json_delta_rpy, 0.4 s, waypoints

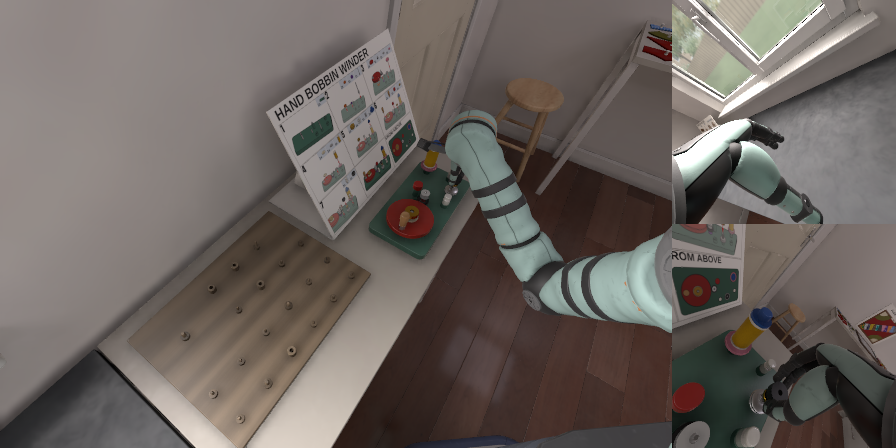R 73 -659 78, -1 0 -100, -65 -76 1, 22, tips 13 21 104, 20 56 105, 5 56 105. L 538 159 318, 0 0 -100, -100 0 0, 81, tips 13 10 103, 18 -89 104, 3 -90 105. Base. Camera 402 -136 612, -7 -60 -79, -100 8 3

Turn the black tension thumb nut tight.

{"right": {"position": {"x": -1.0, "y": 1.3, "z": -0.2}, "rotation": {"roll": 0.3, "pitch": -0.4, "yaw": 45.2}, "grip": 0.32, "thumb": {"thumb_x": -0.2, "thumb_y": -1.8, "thumb_z": 0.0}, "index": {"index_x": 0.1, "index_y": 2.3, "index_z": 0.0}, "middle": {"middle_x": 0.0, "middle_y": 1.4, "middle_z": -0.1}}, "left": {"position": {"x": -1.2, "y": 0.1, "z": 0.6}, "rotation": {"roll": -0.1, "pitch": -0.1, "yaw": 0.0}}}
